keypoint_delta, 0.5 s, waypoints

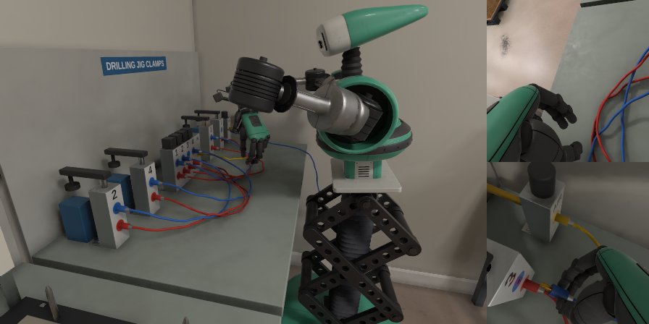R -45 358 1408, -40 87 -27, 24 39 89, 8, tips 15 35 124, 23 59 125, 6 58 125, -10 42 56, -22 42 51. L 10 304 852, -18 96 19, -51 -26 82, 25, tips 15 -27 124, 24 -67 125, 6 -67 125, -10 -40 66, -21 -39 59. Base. Camera 1310, 0 35 94, 100 0 0

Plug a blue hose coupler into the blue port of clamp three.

R470504501502503507497497492t503527489i498487495m499488494r500500500l501499500 L500500500502501496497499503t500501500i500500499m500500500r500500500l500500500 B500500500
